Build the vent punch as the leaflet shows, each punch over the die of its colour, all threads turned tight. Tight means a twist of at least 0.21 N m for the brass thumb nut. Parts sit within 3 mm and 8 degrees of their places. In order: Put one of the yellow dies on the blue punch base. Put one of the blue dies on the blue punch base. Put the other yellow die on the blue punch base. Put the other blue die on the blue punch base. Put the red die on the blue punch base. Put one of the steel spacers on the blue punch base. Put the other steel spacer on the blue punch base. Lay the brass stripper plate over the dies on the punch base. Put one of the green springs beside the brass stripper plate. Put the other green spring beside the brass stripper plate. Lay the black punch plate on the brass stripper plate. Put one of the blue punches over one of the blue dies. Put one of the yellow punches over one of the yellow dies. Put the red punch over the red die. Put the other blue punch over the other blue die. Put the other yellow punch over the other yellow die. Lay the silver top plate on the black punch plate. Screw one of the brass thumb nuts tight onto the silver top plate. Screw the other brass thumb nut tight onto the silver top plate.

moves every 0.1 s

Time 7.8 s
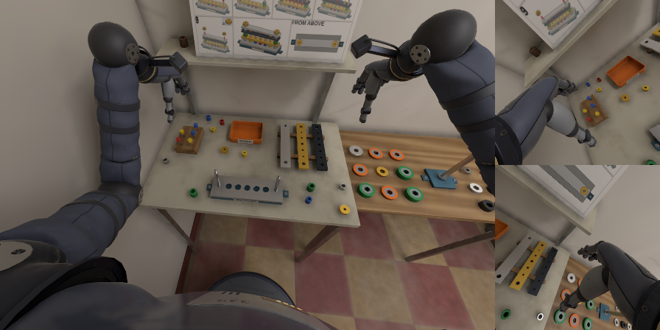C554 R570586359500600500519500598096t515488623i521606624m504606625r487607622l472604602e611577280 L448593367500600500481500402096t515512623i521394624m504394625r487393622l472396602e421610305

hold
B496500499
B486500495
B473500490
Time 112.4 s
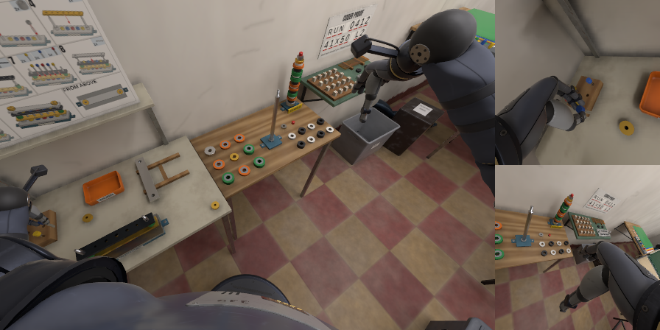C554 R570586359500600500519500598096t515488623i521606624m504606625r487607622l472604602e611577280 L338655305499600500600501491009t515466624i524442625m506442625r490459558l478459552e392616229

L549491491500496499500r500499498
L549491491499496499500e517508489
L548491491499496499500e516506490
L549491492500497499500r500499499e518507492
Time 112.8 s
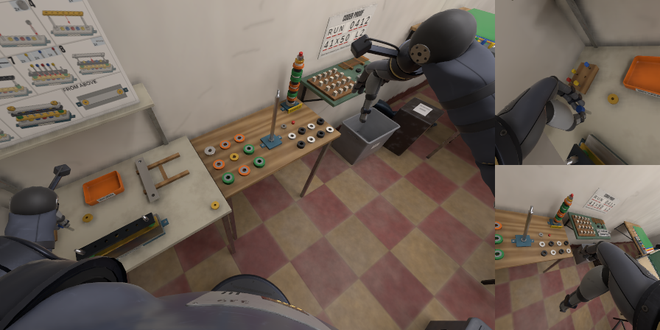C554 R570586359500600500519500598096t515488623i521606624m504606625r487607622l472604602e611577280 L358651301500600500600500496009t515466624i523442625m506442625r490458557l478458551e400620223

L549491492500497499500e518508494
L549492493499496500500e517509497
L546493494499496500500e516508500
L538495496500497499500e514507501
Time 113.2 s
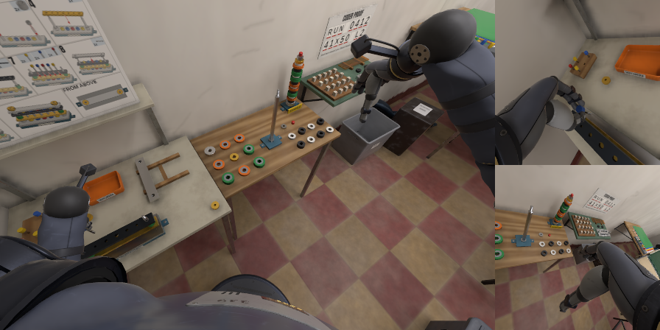C554 R570586359500600500519500598096t515488623i521606624m504606625r487607622l472604602e611577280 L378647298499600500600501502009t515466624i523442625m506442625r490457556l478458551e408624222

L528498497500498499500
L515500499
hold
L500500500
hold
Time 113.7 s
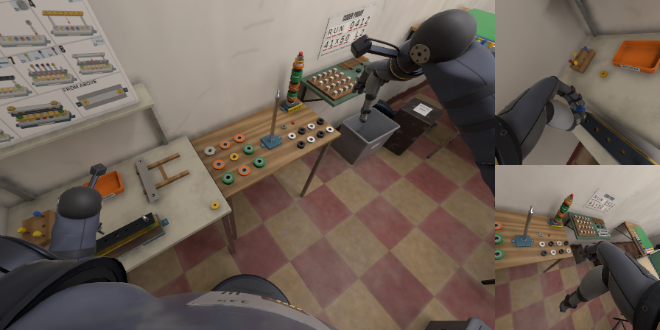C554 R570586359500600500519500598096t515488623i521606624m504606625r487607622l472604602e611577280 L384647298500600500600500503009t515466624i523442625m506442625r490457556l478458551e411625222

L500500499
L503500494500500499500
L506501489
L506502488500500499500
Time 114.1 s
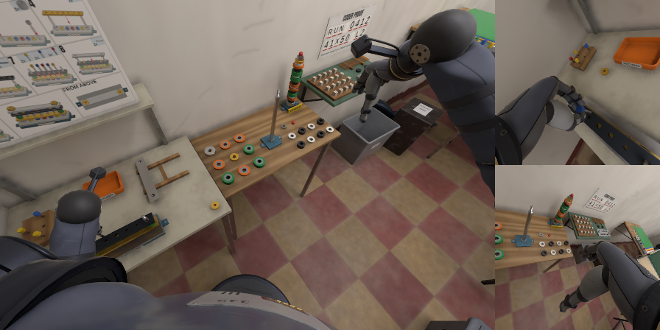C554 R570586359500600500519500598096t515488623i521606624m504606625r487607622l472604602e611577280 L386647295501600500600499503009t515466624i523442625m506442625r490457556l478458551e412625219

L505502490
L503502495
L502503498
L501503500
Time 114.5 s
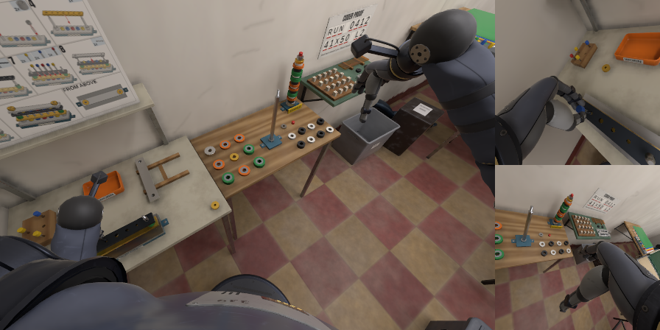C554 R570586359500600500519500598096t515488623i521606624m504606625r487607622l472604602e611577280 L387648293501600500600499503009t515466624i523442625m506442625r490457556l478458551e414624216

L500503500
L500503500
L500503499
hold
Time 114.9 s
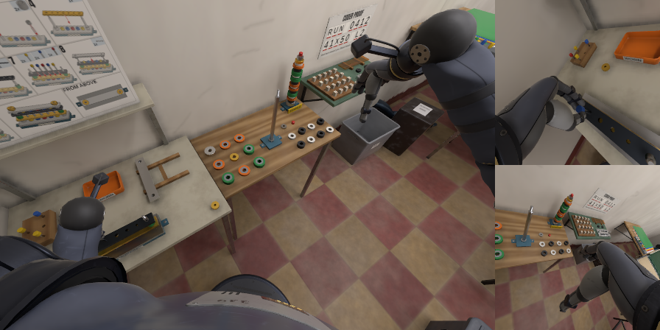C554 R570586359500600500519500598096t515488623i521606624m504606625r487607622l472604602e611577280 L387650293501600500600499503009t515466624i523442625m506442625r490457556l478458551e415624216

hold
hold
L500506500
L500511500
L500514500
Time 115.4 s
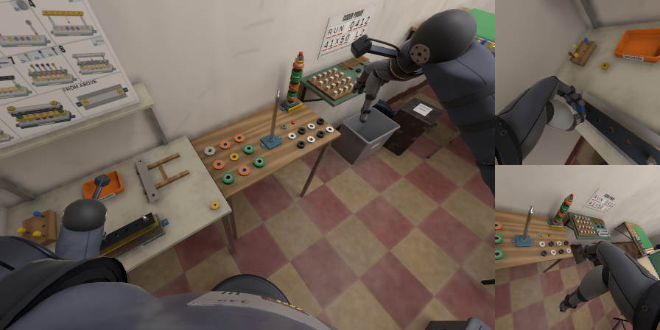C554 R570586359500600500519500598096t515488623i521606624m504606625r487607622l472604602e611577280 L387652293501600500600499503009t515466624i523442625m506442625r490457556l478458551e416624215

L500514500e500498496
L500513500e496496496
L500511500e494496496
L500508500
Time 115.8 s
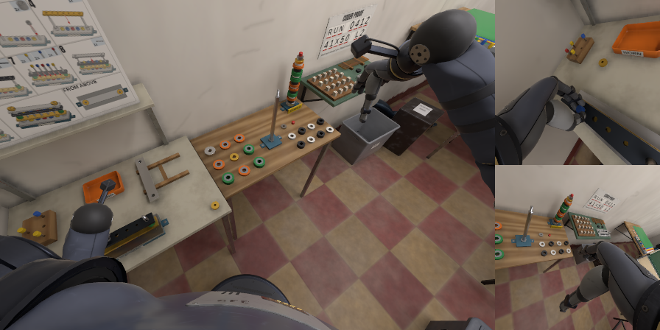C554 R570586359500600500519500598096t515488623i521606624m504606625r487607622l472604602e611577280 L387658293501600500600499503009t515466624i523442625m506442625r490457556l478458551e415623213

L500505500
hold
hold
hold
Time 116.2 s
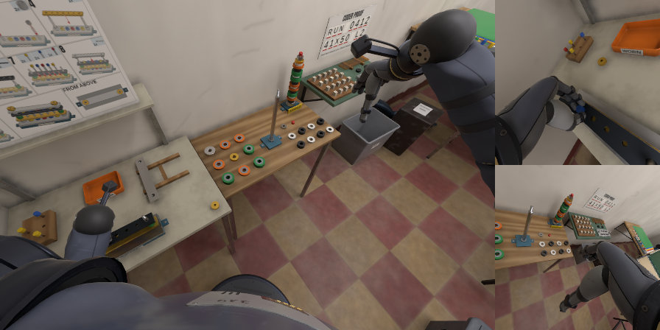C554 R570586359500600500519500598096t515488623i521606624m504606625r487607622l472604602e611577280 L387659293501600500600499503009t515466624i523442625m506442625r490457556l478458551e415623213

Lt499495499m500502499
Lt500498500i500501500m500501500
Lt500501500i500499500m500499500
Lt501502500i500497500m500498500
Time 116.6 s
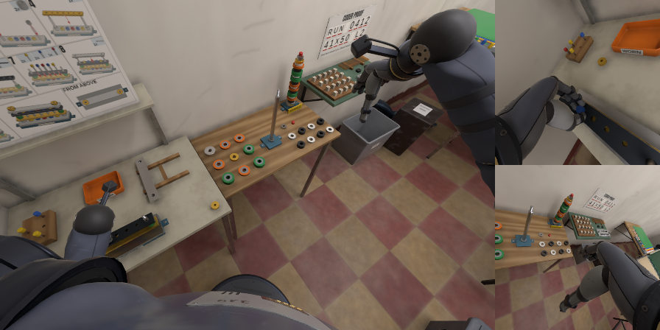C554 R570586359500600500519500598096t515488623i521606624m504606625r487607622l472604602e611577280 L387659293501600500600499503011t515468624i524442625m506441625r490457556l478458551e415623213

Lt500503500i500496500m500497500
Lt500503500i500496500m500497500
Lt500501500i500496500m500496500r500500501l500500501
hold
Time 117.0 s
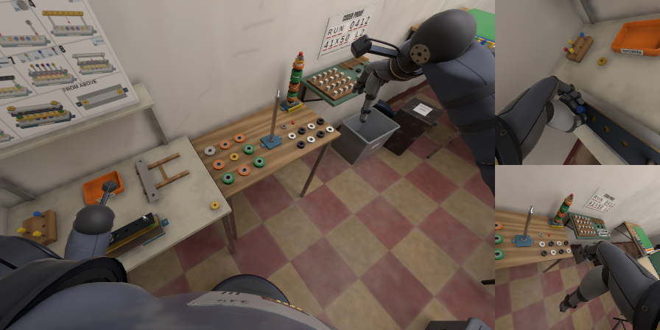C554 R570586359500600500519500598096t515488623i521606624m504606625r487607622l472604602e611577280 L387659293501600500600499503018t515470624i523437625m506437625r490457557l478458552e415623213

L499499500
L496492500
L489485501t500503500i500496500m500496500r500501502l501502502
L474485501t500504500r500499504l500501503
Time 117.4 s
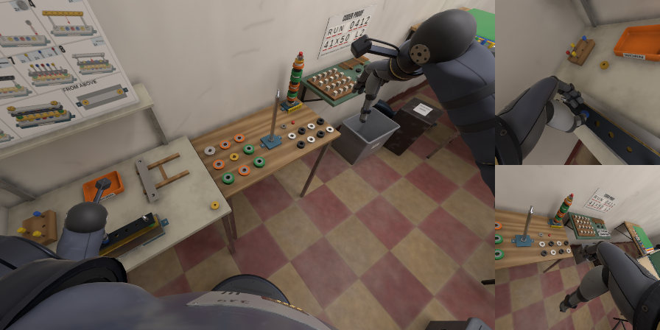C554 R570586359500600500519500598096t515488623i521606624m504606625r487607622l472604602e611577280 L383655293501600500600499503022t515471624i523434625m506434625r490458558l478459553e413623214

L458489500r500502505l501502505e480492502
L449497498r500501504e478490500
L445503497l501501503e480490500
L445506498r500500502e482491503
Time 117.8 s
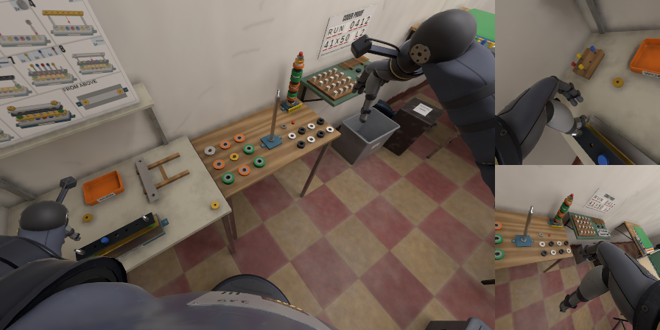C554 R570586359500600500519500598096t515488623i521606624m504606625r487607622l472604602e611577280 L361654293502600500600498503026t515474624i523432625m506432625r490459563l479461558e405619215

L445507501500500501500r500500502l500500502e481492507
L446508505e479493512
L446508508r500501501e478493517
L446507511500500502500r500501501e478493521
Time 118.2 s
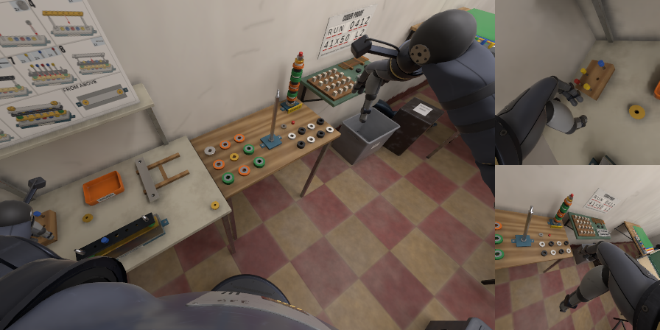C554 R570586359500600500519500598096t515488623i521606624m504606625r487607622l472604602e611577280 L338658295502600500600498503027t515474624i523432625m506432625r490459565l478461559e395616220

L446507513e477492524
L447507514
L450507515
L459508513
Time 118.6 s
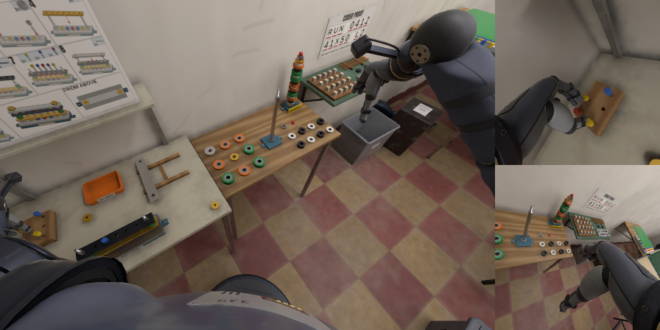C554 R570586359500600500519500598096t515488623i521606624m504606625r487607622l472604602e611577280 L316661301501600500600499503027t515474624i523432625m506432625r490460566l478461559e386612232

L469508510
L483505505
hold
hold
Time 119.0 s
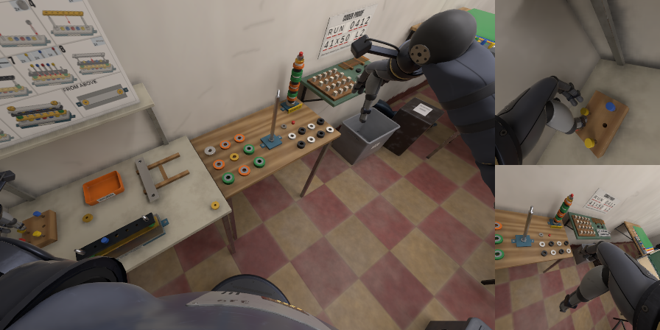C554 R570586359500600500519500598096t515488623i521606624m504606625r487607622l472604602e611577280 L310662303500600500600500503027t515474624i523432625m506432625r490460566l478461559e382610238

hold
hold
hold
L500501501
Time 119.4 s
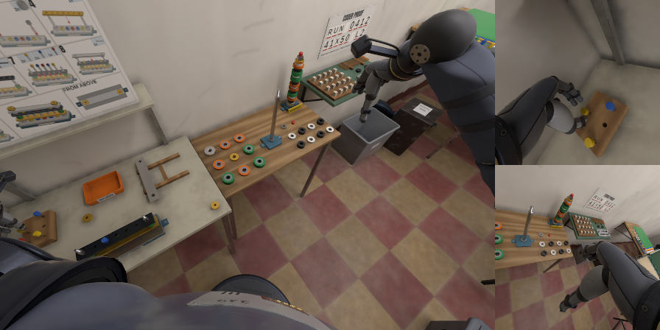C554 R570586359500600500519500598096t515488623i521606624m504606625r487607622l472604602e611577280 L310663303500600500600500503027t515474624i523432625m506432625r490460566l478461559e383610238

hold
hold
hold
L501503499
L502507499
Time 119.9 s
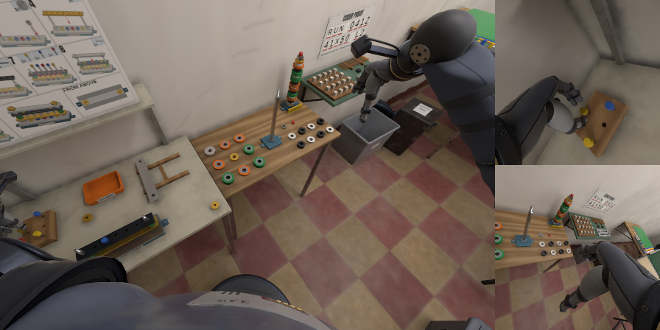C554 R570586359500600500519500598096t515488623i521606624m504606625r487607622l472604602e611577280 L310664303500600500600500503027t515474624i523432625m506432625r490460566l478461559e383610238

L502509499
L500508499t500497500i500503500m500503500
L500506499t501496499i500502499m500502499
L500504500t500498500i500502500m500502500
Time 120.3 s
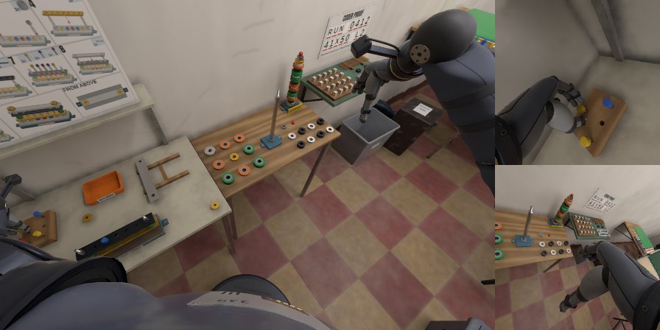C554 R570586359500600500519500598096t515488623i521606624m504606625r487607622l472604602e611577280 L310667303500600500600500503021t515471624i523435625m506435625r490460566l478461559e384611239

Lt500497500i500501500m500501500
Lt500501501
L500500500t500498500i500501500m500502500
Lt500498500i500502500m500503500
Lt500495500i500504500m500505500
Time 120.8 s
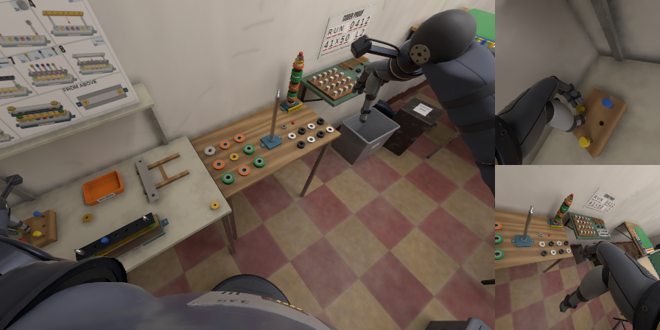C554 R570586359500600500519500598096t515488623i521606624m504606625r487607622l472604602e611577280 L310667303500600500600500503017t515469624i523436625m506437625r490460566l478461559e384612239

Li500504500m500505500
Lt500496500i500504500m500505500
Lt500495500i500504500m500505500
Lt500500499i500505500m501500500
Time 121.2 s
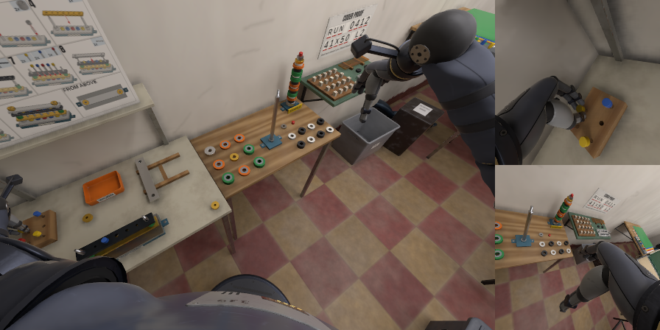C554 R570586359500600500519500598096t515488623i521606624m504606625r487607622l472604602e611577280 L310667303500600500600500503010t515466625i524441626m506442626r490460566l478461559e384612239

Lt500497499i500501500m500501499
Lt500492497i499502499m500503498r500500499l500500499
Li499501499r500500497l501500497
L500498500t501493498
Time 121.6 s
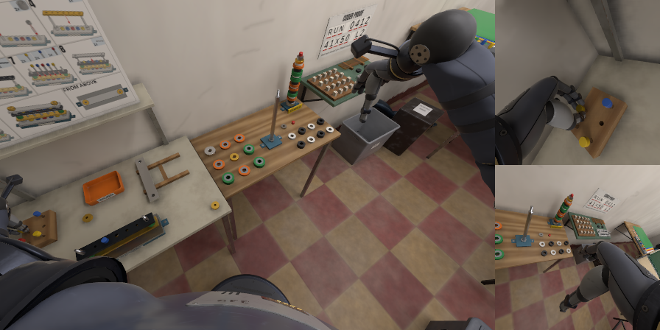C554 R570586359500600500519500598096t515488623i521606624m504606625r487607622l472604602e611577280 L310667303500600500600500503009t515465624i523440626m506442625r490460564l479461558e384612239

L500491500i500503499r500500497l501499497
L500483500m500504499r500500497e495494495
L500480499l500500498
L500482497r500499498l500500498
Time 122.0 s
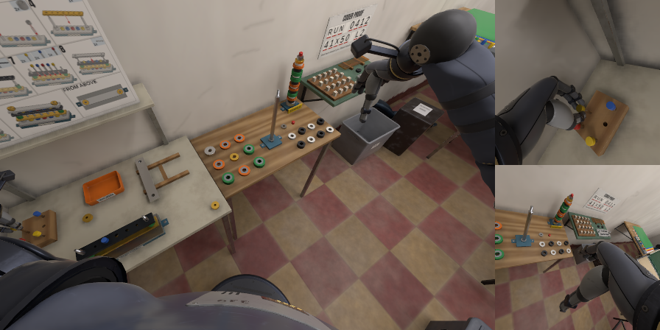C554 R570586359500600500519500598096t515488623i521606624m504606625r487607622l472604602e611577280 L310660303500600500600500503009t516465624i524441625m506442626r490460560l479460555e382610237

L498489490500501500500r500499498
L497496483500503500500l500499499
L499500473500506499500r499499498l500499499
L503499467500510500500t500493498m500504498l500499499
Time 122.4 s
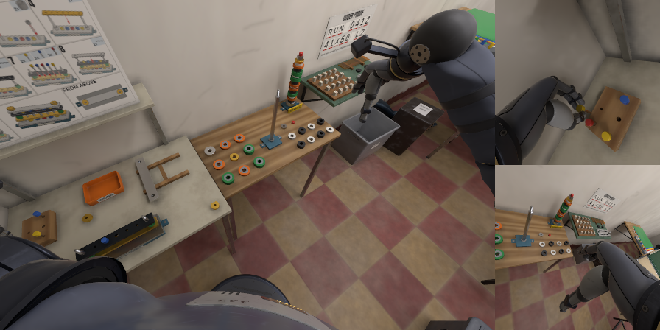C554 R570586359500600500519500598096t515488623i521606624m504606625r487607622l472604602e611577280 L309659294500600500600500496009t516465624i524441625m506442626r490459558l478459553e383609230

L514496471500512500500r500499499
L526493482500512500500i499504499r500499499l500500499
L538490496500514500500t500492498e514496469
L546489506500516500500m499505498r500499499e512495473
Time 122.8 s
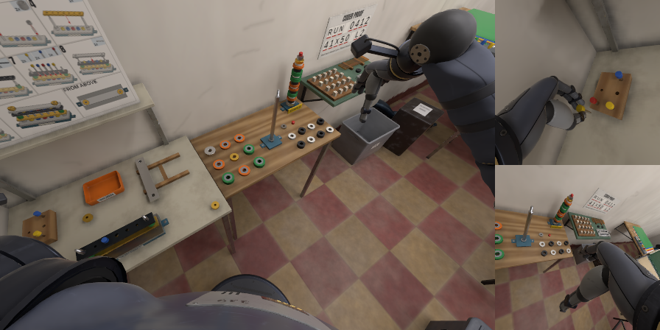C554 R570586359500600500519500598096t515488623i521606624m504606625r487607622l472604602e611577281 L322655288499600500597501476009t515465624i524441625m507442625r490458557l478459552e389608215

L550489512500517499500r500499499l500499499e511496478
L551489514500517499500e510496482
L551489514500517499500t501492498m500504498e508495484
L552490512500517499500e508495485
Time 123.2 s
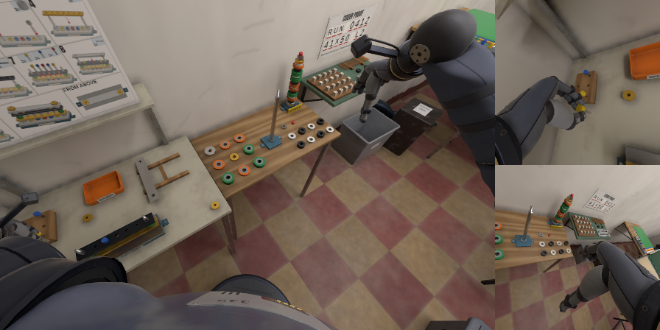C554 R570586359500600500519500598096t515488623i521606624m504606625r487607622l472604602e611577280 L344650294500600500588500452008t516465624i524441626m506443625r490457556l478458551e393606207

L552491509500517499500e508494484
L553492505500517499500e509493483
L553493501500517499500e517499483
L551495498500516499500e524506484
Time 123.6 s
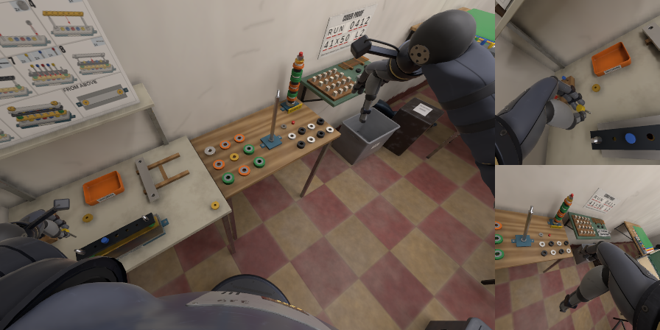C554 R570586359500600500519500598096t515488623i521606624m504606625r487607622l472604602e611577280 L367647295500600500573500432008t516465624i524441626m506443625r490457556l478458551e399604200

L541498496500512500500
L530501495500507500500
L516502497500503499500
hold
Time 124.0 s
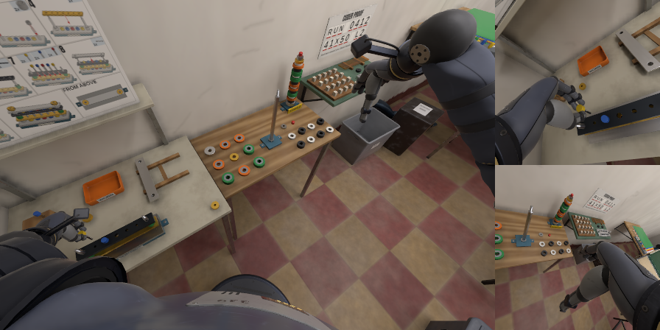C554 R570586359500600500519500598096t515488623i521606624m504606625r487607622l472604602e610577281 L377647293500600500567500425008t516465624i524441626m506443625r490457556l478458551e405605195

hold
hold
hold
hold
L500499500
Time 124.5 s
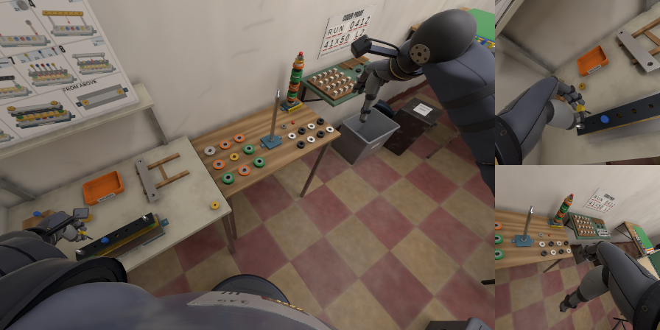C554 R570586359500600500519500598096t515488623i521606624m504606625r487607622l472604602e611577280 L377647293500600500567500425008t516465624i524441626m506443625r490457556l478458551e405605195

L500499499
hold
hold
hold
L503500493502500499500
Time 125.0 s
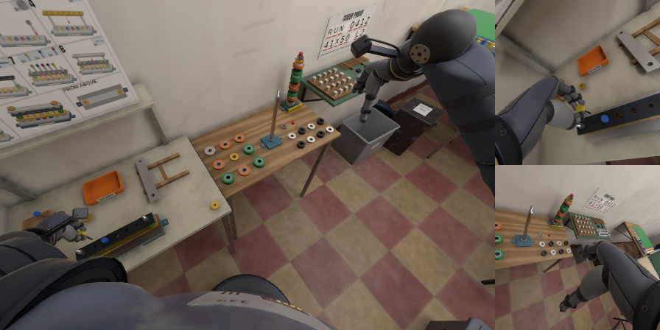C554 R570586359500600500519500598096t515488623i521606624m504606625r487607622l472604602e611577280 L377647293500600500567500425008t516465624i524441626m506443625r490457556l478458551e405605195

L506501487503500499500
L507502487t500492498i499505498r500500499
L506502491501500500500
L503502495
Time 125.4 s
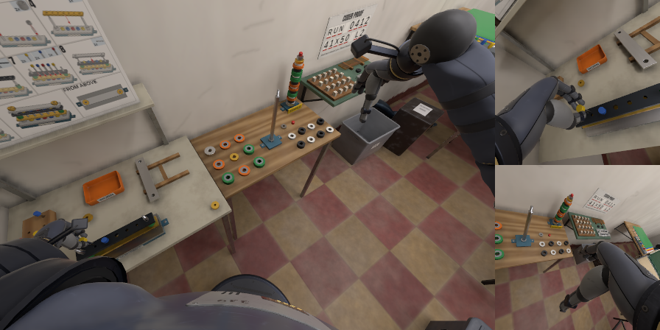C554 R570586359500600500519500598096t515488623i521606624m504606625r487607622l472604602e611577281 L380648289501600503567501425008t515465625i524441625m506443625r490457556l478458551e411603190

L501503498
L501503500
L500503500
L500503500
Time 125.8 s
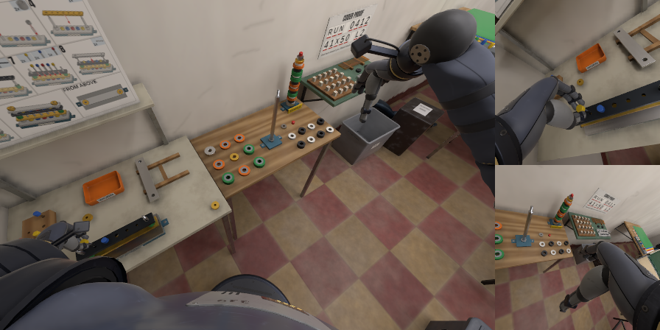C554 R570586359500600500519500598096t515488623i521606624m504606625r487607622l472604602e611577280 L380649288501600503567501425008t515465625i524441625m506443625r490457556l478458551e412603189

L500503500
hold
hold
L500497500
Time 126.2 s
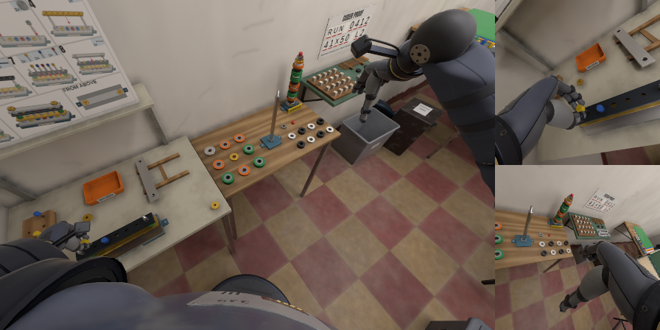C554 R570586359500600500519500598096t515488623i521606624m504606625r487607622l472604602e610577281 L380649288501600503567502425008t515465625i524441625m506443625r490457556l478458551e412603189

L500492500
L497493504
L495497508
L493499511
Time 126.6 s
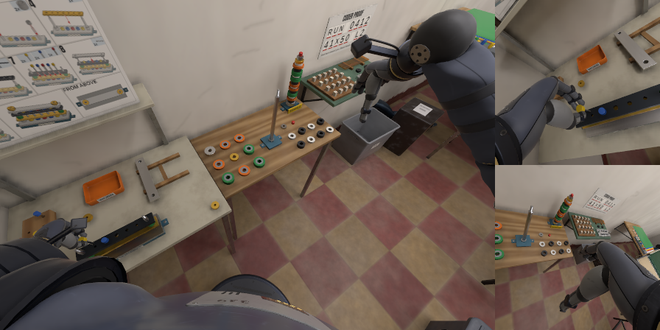C554 R570586359500600500519500598096t515488623i521606624m504606625r487607622l472604602e611577281 L379647290501600503567501425008t515465625i524441625m506443625r490457556l478458551e410603191

L492500512m500502499
L494500508
hold
L500499500
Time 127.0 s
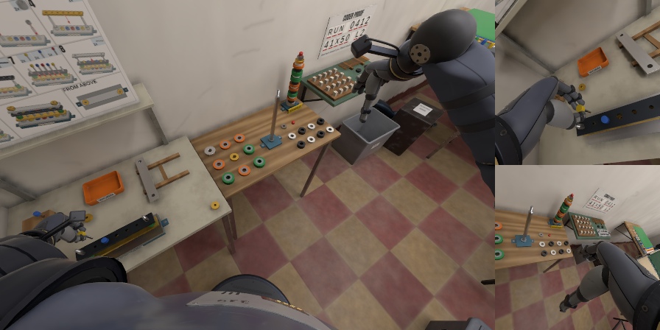C554 R570586359500600500519500598096t515488623i521606624m504606625r487607622l472604602e611577280 L377647293502600503567501425008t515465625i524441625m506442625r490457556l478458551e407605194

hold
L501500499t500494498i499503499r500500501
L504501495498500499500l501501501e505501498
L507501490496500499500r500501502e506501497
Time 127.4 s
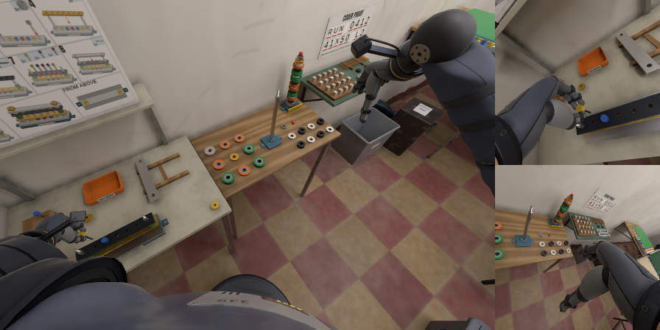C554 R570586359500600500519500598096t515488623i521606624m504606625r487607622l472604602e611577280 L378647292502600502567500425009t515465624i524441625m506442625r490457556l478458551e408605194

L507501489497500499500m500502500l501501501e507498494
L506502490
L504502494
L502503498
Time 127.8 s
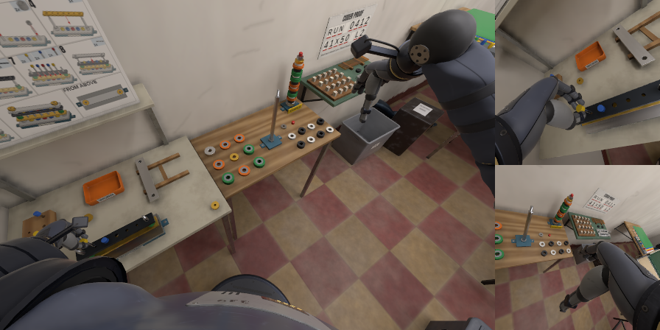C554 R570586359500600500519500598096t515488623i521606624m504606625r487607622l472604602e611577281 L380648288503600499567498426009t515465624i523441625m506442626r490458558l479459552e411604191

L500503500
L500503500
L500503500
L500503499
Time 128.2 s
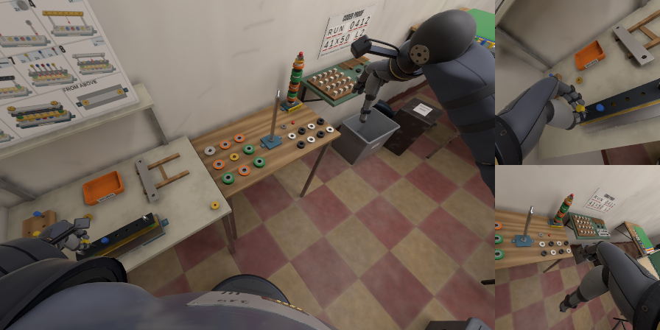C554 R570586359500600500519500598096t515488623i521606624m504606625r487607622l472604602e611577280 L381649288503600499567498426009t515465624i523441625m506442626r490458558l479459552e411604191

hold
L500502500t501494498m500504498
Lt502493498i499504499
Lt502492498i499505499r500499499l500499499
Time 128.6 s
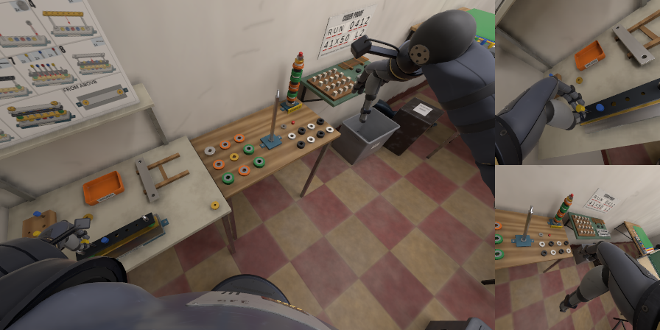C554 R570586359500600500519500598096t515488623i521606624m504606625r487607622l472604602e611577280 L380649288503600499567498425008t515465624i523441625m506442625r490458558l479459552e411605191

L500501500
L500497500t501492498r499499498
L499493500
L497494504
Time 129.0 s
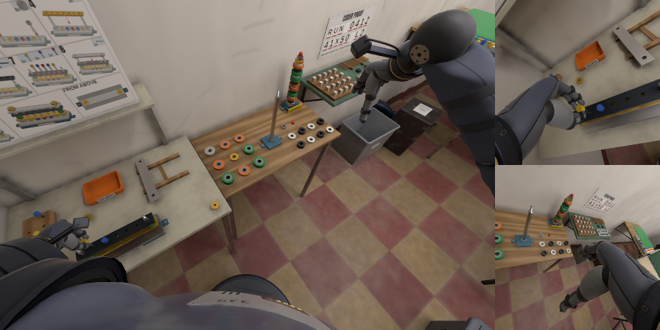C554 R570586359500600500519500598096t515488623i521606624m504606625r487607622l472604602e611577280 L380648288503600499567498426008t515465624i523441626m506442625r490457556l478458551e411604191

L495497508
L493499511
L492500512
L495500508
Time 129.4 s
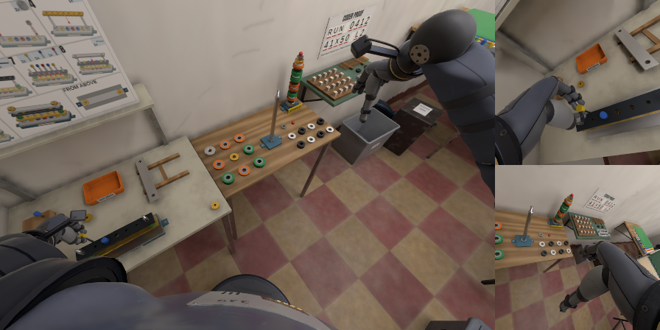C554 R570586359500600500519500598096t515488623i521606624m504606625r487607622l472604602e611577280 L378647292503600499567497425008t515465624i523441626m506442625r489457556l478458551e407606195

hold
L500500500
hold
L501500499
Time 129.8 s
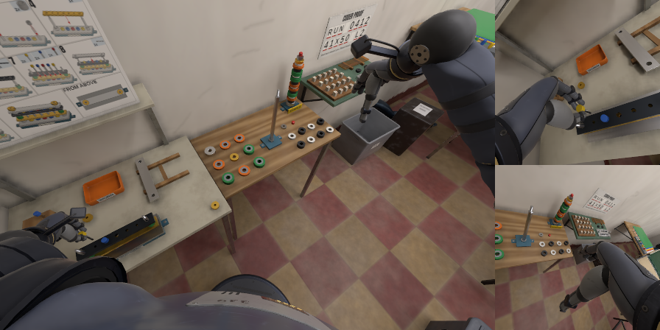C554 R570586359500600500519500598096t515488623i521606624m504606625r487607622l472604602e611577280 L377647293503600499567497426008t515465624i523441626m506442625r489457556l478458551e406606196

L504500493501500501500
L507500488502500502500
L508501487502500501500
L506502491
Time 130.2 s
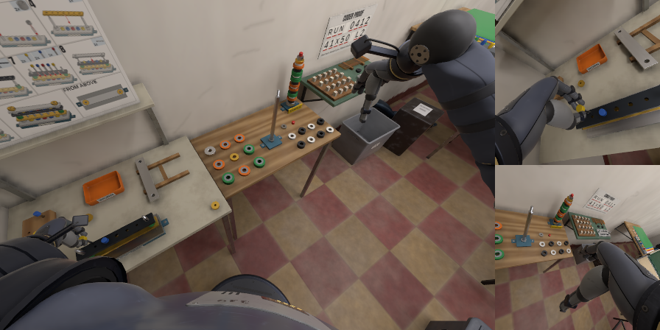C554 R570586359500600500519500598096t515488623i521606624m504606625r487607622l472604602e611577280 L380648289501600501567500425008t515465624i523441626m506442625r489457556l478458551e411605191

L503503495
L501503499
L500503500
L500503500
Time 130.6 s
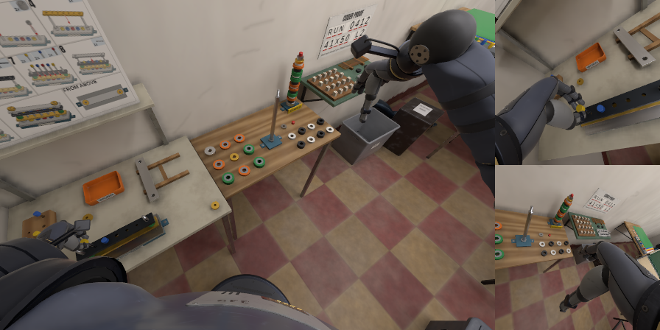C554 R570586359500600500519500598096t515488623i521606624m504606625r487607622l472604602e611577280 L380649288501600501567500425008t515465624i523441626m506442625r489457556l478458551e413604190

L500503499
L500503499
hold
hold
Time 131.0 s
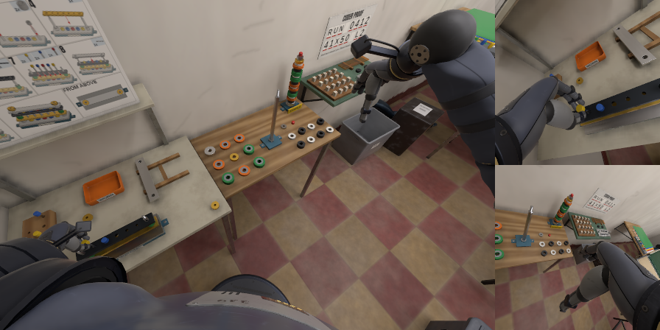C554 R570586359500600500519500598096t515488623i521606624m504606625r487607622l472604602e611577280 L380650288501600501567500425008t515465624i523441626m506442625r489457556l478458551e414605190

hold
L500505500
L501511500
L500514500
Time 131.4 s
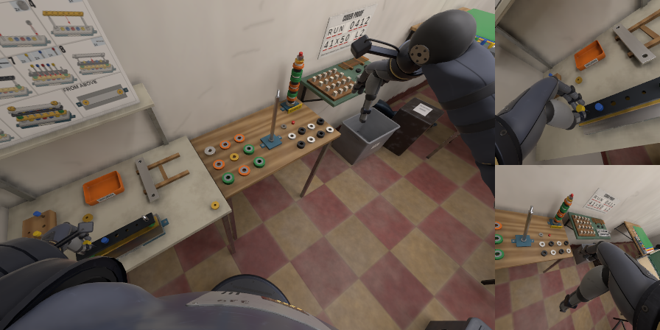C554 R570586359500600500519500598096t515488623i521606624m504606625r487607622l472604602e611577280 L380652288501600501567500425008t515465624i523441626m506442625r489457556l478458551e415605190

L500514500
L500512500
L500509500
L500507500
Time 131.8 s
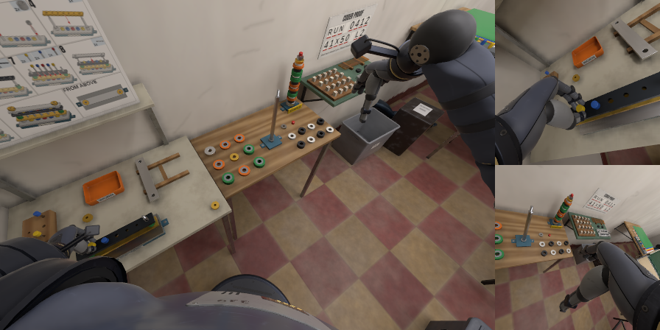C554 R570586359500600500519500598096t515488623i521606624m504606625r487607622l472604602e611577280 L380658288501600501567500425008t515465624i523441626m506442625r489457556l478458551e416607191

L500505500
hold
L500501500
hold
